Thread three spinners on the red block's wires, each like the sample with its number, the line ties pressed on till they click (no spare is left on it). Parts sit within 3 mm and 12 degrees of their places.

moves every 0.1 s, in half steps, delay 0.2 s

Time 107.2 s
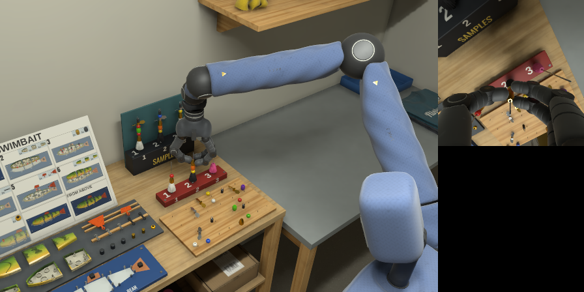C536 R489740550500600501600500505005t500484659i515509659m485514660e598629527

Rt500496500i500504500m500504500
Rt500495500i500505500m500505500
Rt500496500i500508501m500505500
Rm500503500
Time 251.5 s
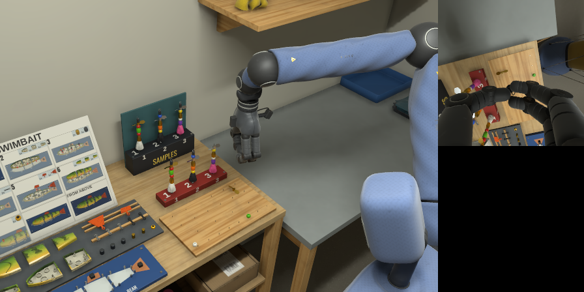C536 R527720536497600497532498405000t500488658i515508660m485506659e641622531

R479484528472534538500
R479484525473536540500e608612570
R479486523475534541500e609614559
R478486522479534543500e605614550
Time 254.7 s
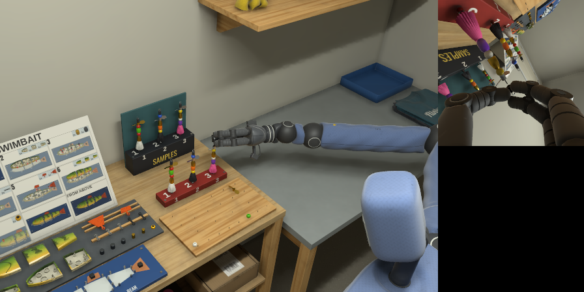C536 R506722562406492468531446422000t500488658i515508660m485505659e696720565

hold
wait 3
R499498497502500501500
R499502497
R499506497
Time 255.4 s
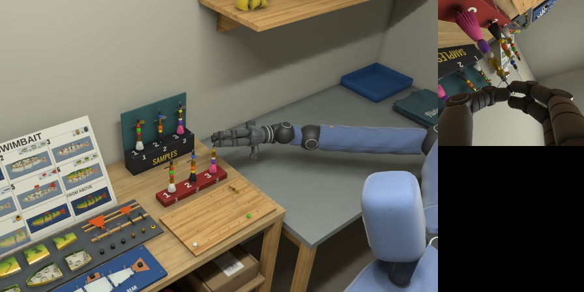C536 R506723562407489465535447423000t500488658i515508660m485505659e695722566

R500506496
R499506497
hold
hold
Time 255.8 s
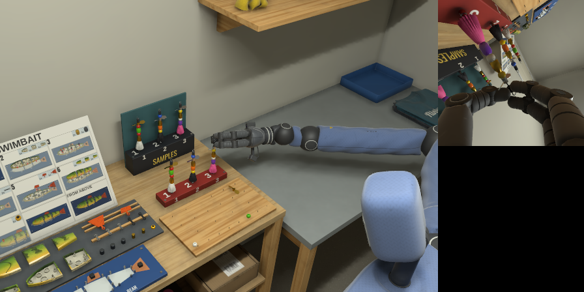C536 R506724562407489465535447423000t500488658i515508660m485505659e695722566

Rt500503499i500496498
hold
hold
hold
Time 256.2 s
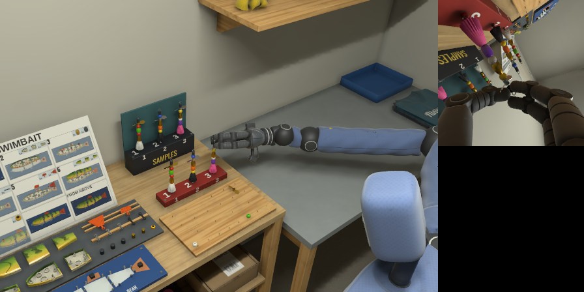C536 R506725562407489465535447423000t500488658i515508660m485505659e695723566

Rt500502499i500498499
Rt500499500i500499500
Rt500498500i500502500m500502500
Rt500497500i500503500m500503500
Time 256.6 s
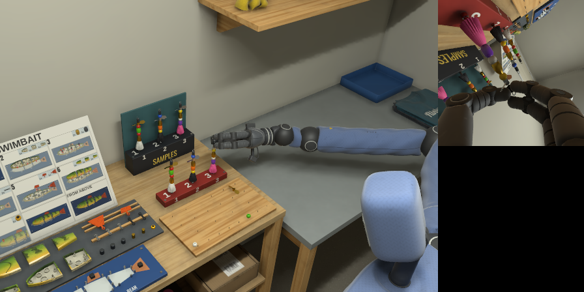C536 R506725562407489465535447423000t500488659i515508660m485505659e695723566

Rt500496500i500505500m500505500
Rt500492500i500510500m500511501
Rt500495500m500510501
Rm500508501
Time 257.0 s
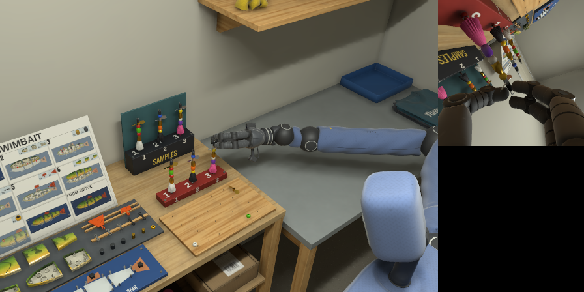C536 R506725562407489465535447423003t500484659i515511661m485508659e695723566

hold
hold
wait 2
R500482496e500488500
R500466496
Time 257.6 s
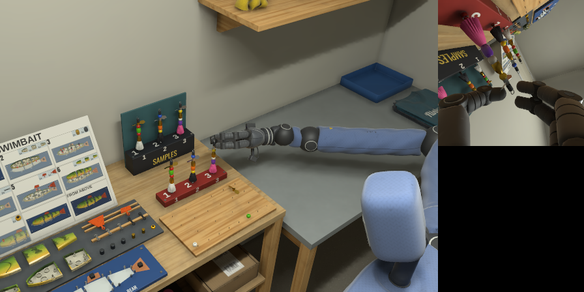C536 R506725562407489465535447423016t500480659i515519661m485518660e695723566

R500454496
R499452497502500496500
R501464494505504485500
R504476491509508473500
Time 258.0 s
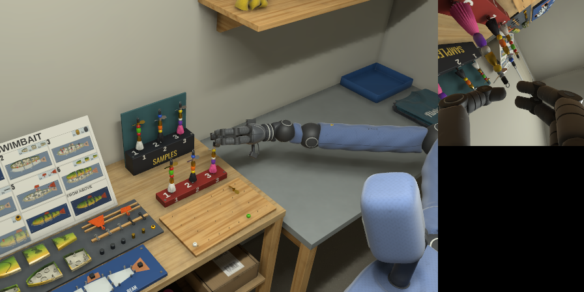C536 R506719562407489465535447423016t500480659i515519661m485518660e695719565

R506482487511510465500
R506486487513512460500e507418486
R505486485514512453500
R505486485513512451500
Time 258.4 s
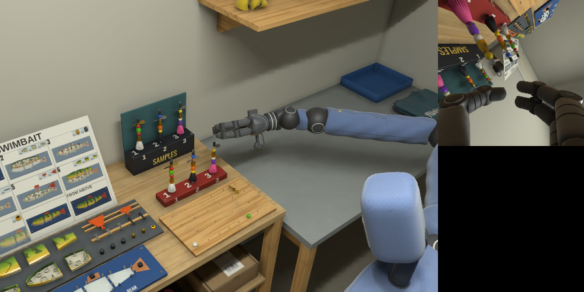C536 R507714561405506469523447419016t500480659i515519661m485518660e698710563

R506488487512512450500
R504486487512512450500t500505500i500495499m500496500
R504486484511512447500t500506500i500494499m500495500e438384485
R502486483511514447500m500495500e424376478
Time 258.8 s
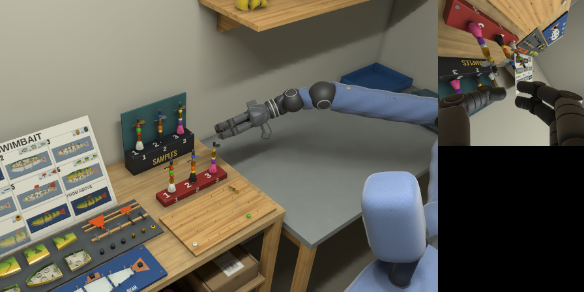C536 R508713558411540480498451413016t500480659i515519661m485518660e695690561

R502484483509514446500t500504500i500495500m500495500e411376473
R501486485507514445500t500503500i500495500m500495500e400380468
R501488485506512447500t500503500m500495500e392384462
R499490484505512449500t500504500i500495500m500495500e385392456
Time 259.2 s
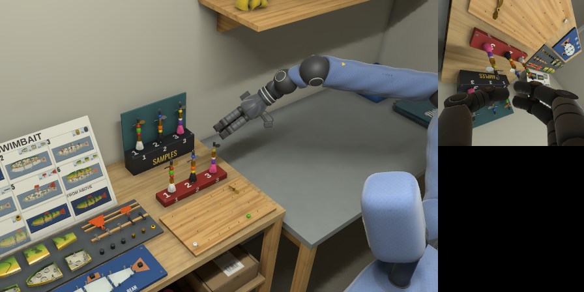C536 R510712556429570491473462412004t500486659i515513660m485513660e680665557

R495492488504512451500t500501500i500499500m500499500e376402454
R490498493502510452500t500503497i500497498m500497498e366414451
R480512504500508455500t500509494i500493496m500493496e357432451
R471522513501506458500t500514490i500488493m500488493e348446451
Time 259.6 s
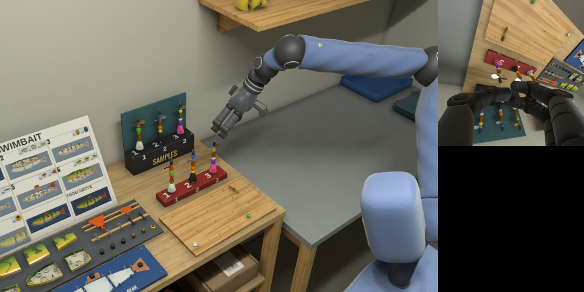C536 R511711554458591499454478414000t500490659i515508660m485508660e657643548

R468524515502506461500t500513492i500489494m500489494e348452442
R469524513500504464500t500509495i500492496m500492496e355462441
R477524506501502476500t500505498i500496499m500495498e393476451
R487526504502502487500t500501500i500499500m500499500e436484466
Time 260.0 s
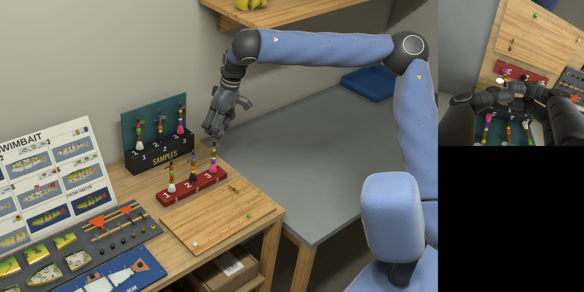C536 R507715557487599500445493417000t500495655i515504657m485504658e628630537

R497518501501502494500t500498501i500502501m500502501e470492480
R499506497501500498500t500497501i500502501m500503501
hold
hold
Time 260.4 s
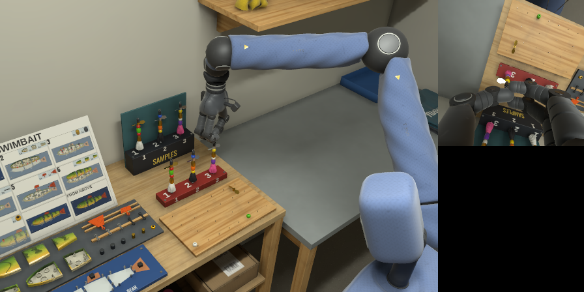C536 R505720559500600500443500418000t500493657i515505659m485505659e613625529

Rm500499500
Rt500505498i500496498m500495498
R499500497t500511494i500491495m500491495
R499504497t500513492i500489494m500489494
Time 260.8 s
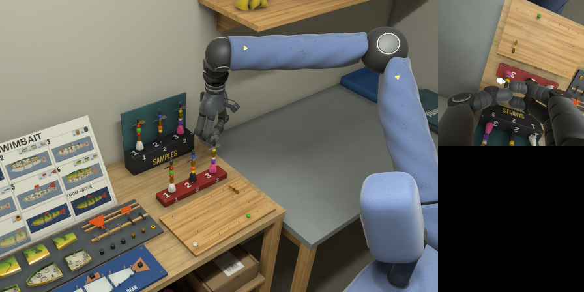C536 R504720559500600500443500418000t500491657i515506659m485507659e613625529

R499506497t500506496i500495497m500495497
R499506497t500501500i500499500m500499500
R500504496t500498501i500502501m500502501
R500504496t500497501i500503501m500503501
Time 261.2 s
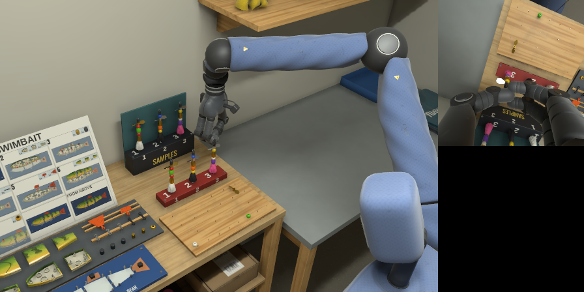C536 R504722559500600500443500418000t500495656i515504658m485504658e613626529

R499504497
R499506497i500501500m500501500
R501506498
R503508499t500505498i500495498m500495498
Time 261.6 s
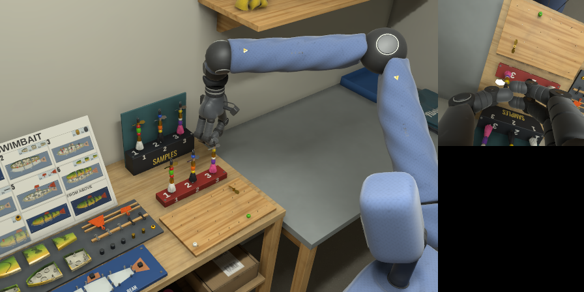C536 R504723559500600500443500418000t500492657i515506659m485507660e613627530

R502510501t500511494i500491495m500490495
R502512501t500513492i500488493m500488493
R502514501t500511494
R503518499t500508495i500492495m500492495
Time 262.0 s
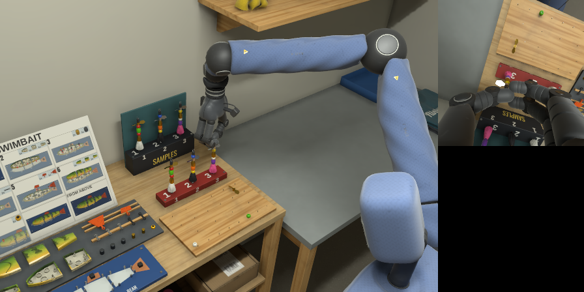C536 R505725559499600500443500418000t500495655i515505659m485505659e613627531

R501518498t500507496i500493496m500493496
Rt500508495i500492495m500492495
hold
Rt500507496
